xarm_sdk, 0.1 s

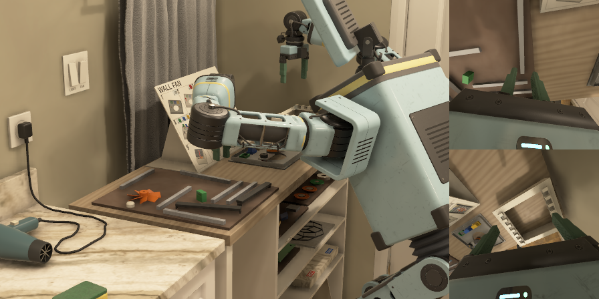R 659 -314 214, 0 0 -100, 0 -100 0, 110. L 446 290 92, 0 0 -100, -4 -100 0, 30. Base. Camera -960 1743 706, 66 -69 -28, -72 -69 0
right.set_servo_cartesian([658.9, -314.0, 214.1, -179.9, 0.0, 0.0])
right.set_gripper_position(850)
left.set_servo_cartesian([445.9, 290.0, 92.2, 179.8, 0.1, -2.4])
left.set_gripper_position(230)
base.move(0.0, 0.0, 0.0)

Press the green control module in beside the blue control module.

right.set_servo_cartesian([658.9, -314.0, 214.2, -179.9, -0.1, 0.0])
left.set_servo_cartesian([424.8, 336.9, 89.6, 179.7, 0.5, -5.4])
